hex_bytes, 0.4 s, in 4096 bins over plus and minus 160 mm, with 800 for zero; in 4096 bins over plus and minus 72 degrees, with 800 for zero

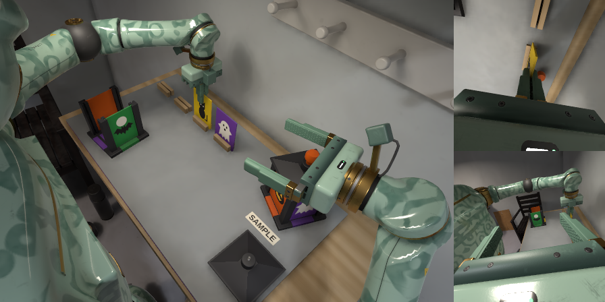R 95 342 310, -78 10 62, 62 3 78, 110. L -43 572 703, 0 100 -1, 76 1 65, 2. Base. Camera 695, 4 76 65, 100 -6 0

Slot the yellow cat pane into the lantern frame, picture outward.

8008008008008008000008967014FB7FC7F3A05FFF800800800
